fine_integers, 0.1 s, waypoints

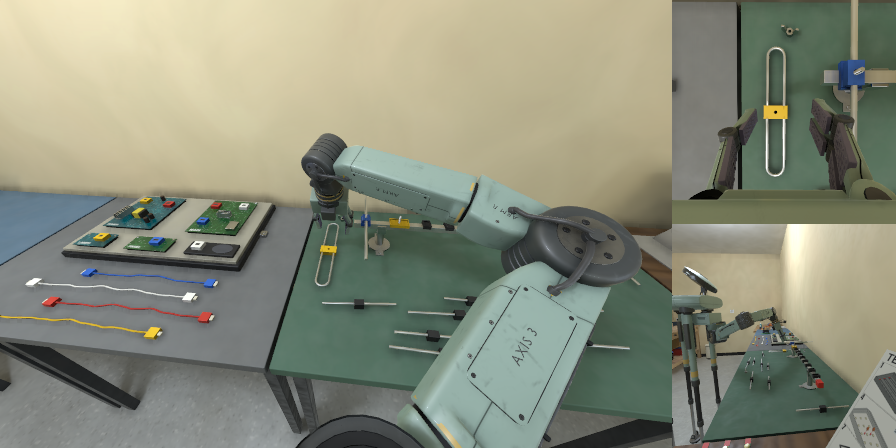R 721 147 118, 40 5 -92, 13 -99 1, 68. Base. Camera 240 21 500, 77 19 -61, 24 -97 0
72077,14669,11842,-30484,-2026,-6344,6812,0,0,0

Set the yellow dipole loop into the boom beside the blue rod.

71113,16491,8842,-30513,-2125,-6164,7112,9,19,0
